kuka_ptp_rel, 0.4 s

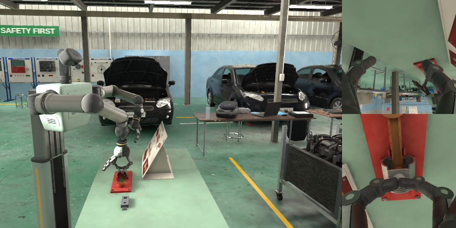R joints 96 11 -114 107 -67 0 -21, 421 -13 68, -2 -1 -100, -90 -43 2, 0, tips 0 -9 128, 23 103 129, 0 6 129, -23 102 129. L joints 94 104 -107 125 -70 23 -81, 282 367 129, -4 -55 -84, 98 -19 7, 73, tips 0 46 145, 23 -99 132, 0 -45 147, -23 -100 132. Torso joints 795. Base. Camera 1170 -1341 684, -31 93 -19, 95 32 0

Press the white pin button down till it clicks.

R: PTP_REL {A1 0.69, A2 0.22, A3 0.59, A4 0.63, A5 -0.52, A6 0.55, A7 0.43}
R: SET_thumb({thumb_x 0.0, thumb_y 2.3, thumb_z -2.7})
R: SET_index({index_x 0.0, index_y -6.3, index_z 5.3})
R: SET_middle({middle_x 0.0, middle_y -3.3, middle_z -2.7})
R: SET_ring({ring_x 0.0, ring_y -5.8, ring_z 5.0})
L: PTP_REL {A1 0.02, A2 0.15, A3 0.06, A4 0.14, A5 -0.06, A6 -0.01, A7 -0.01}
